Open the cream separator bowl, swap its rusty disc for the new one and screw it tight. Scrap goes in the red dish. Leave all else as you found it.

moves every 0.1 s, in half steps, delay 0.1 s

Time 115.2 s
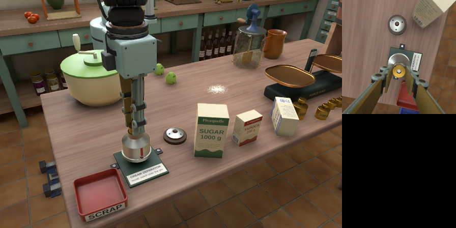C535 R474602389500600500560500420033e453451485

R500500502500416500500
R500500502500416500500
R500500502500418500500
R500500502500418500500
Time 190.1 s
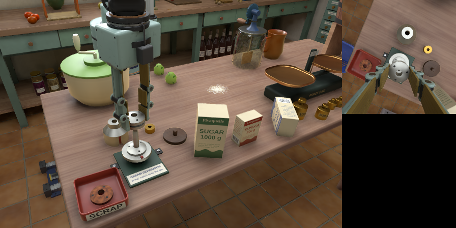C535 R474597390499600500568500573053e453449486

R498522500
R498532500
R500534500
R500540500
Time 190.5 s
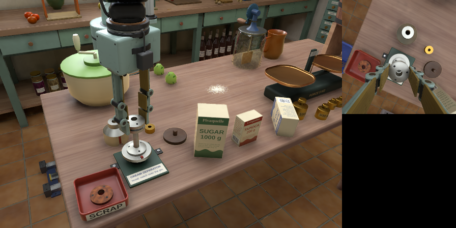C535 R474601390499600501568500573053e453451485

R500548500
R500554500
R500556500
R500546500
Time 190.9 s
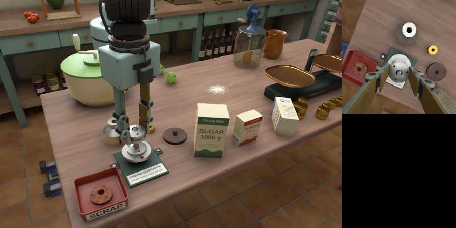C535 R474611389499600501568500573054e454456481

R500530502498500498517
R500512500
hold
hold
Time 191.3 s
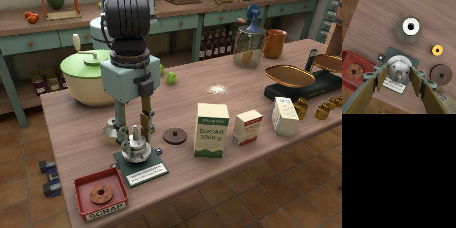C535 R474618390499600500568500573068e454459479

R500500500
hold
hold
hold
R500482500
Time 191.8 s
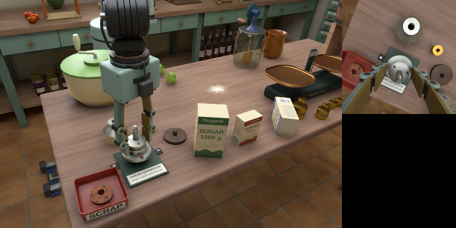C535 R474618390500600500568500573071e454459479

R500464500
R500436500
R500422502500500502488
R496408504
